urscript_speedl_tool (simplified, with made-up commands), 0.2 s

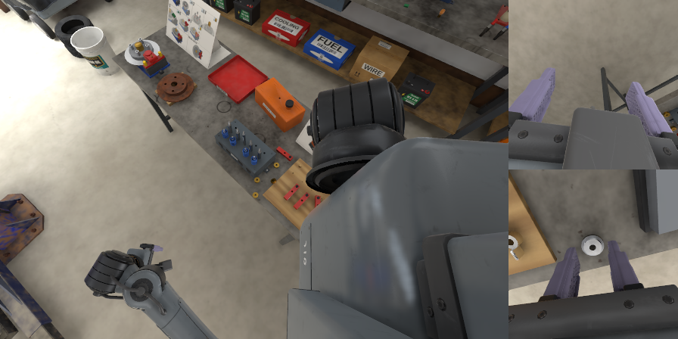R 296 986 33, 0 100 0, 62 0 -78, 38. L -301 719 -23, 0 100 0, 9 0 100, 94. Base. Head -85 68. Camera 1021, 0 93 38, 100 0 0

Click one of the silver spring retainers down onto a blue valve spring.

right: speedl(in_tool([0.006, -0.006, 0.035, 0.00, 0.00, 0.00]), a=5)
right: rq_move(152)
left: speedl(in_tool([0.000, 0.000, 0.000, 0.00, 0.00, 0.00]), a=5)
left: rq_move(0)
set_base([0.000, 0.000, 0.00])
set_head([0.00, 0.00])
